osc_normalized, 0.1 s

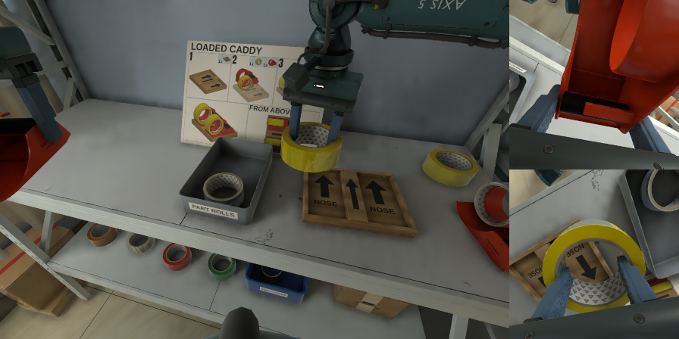R 472 -128 181, 0 1 -100, 50 87 1, 56. L 402 301 251, -8 0 -100, -1 100 0, 75. Base. Head -3 40. Camera 115 -4 414, 76 -4 -64, -5 -100 0

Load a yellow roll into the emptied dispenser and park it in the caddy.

[0.000, 0.000, 0.000, 0.000, 0.000, 0.000, -0.12, 0.000, 0.000, 0.000, 0.000, 0.000, 0.000, -0.09, -0.001, 0.003, -0.020, 0.000, 0.000]
